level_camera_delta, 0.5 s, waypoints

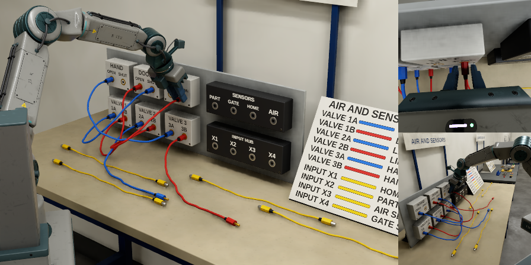R -69 639 1945, 33 86 38, 77 -1 -64, 25. Base. Camera 847, 0 36 93, 100 1 0

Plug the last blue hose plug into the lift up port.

R476477451501515500500 B500500500
